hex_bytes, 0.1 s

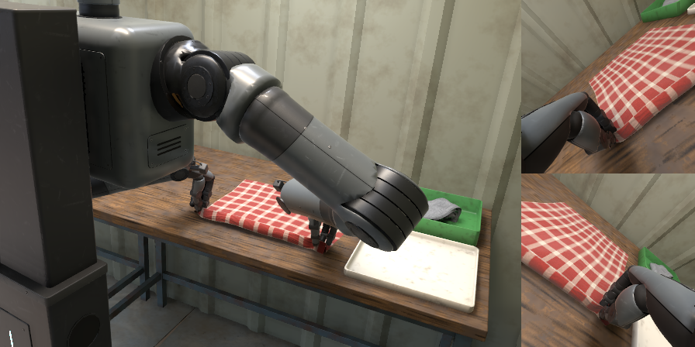R 168 551 983, -1 100 -2, 44 2 90, 0, tips 16 36 124, 24 51 125, 6 51 125, -13 48 121. L -127 552 1127, -1 100 -1, -46 -2 -89, 0, tips 15 -39 124, 24 -51 125, 6 -44 123, -13 -48 121. Base. Camera 587, 2 37 93, 100 -6 0

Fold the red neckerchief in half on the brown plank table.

7FB8B0734800800800FFF8008008008008008008008008008008008007FC74D733800800800FFF800800800800800800800800800800800800800800800
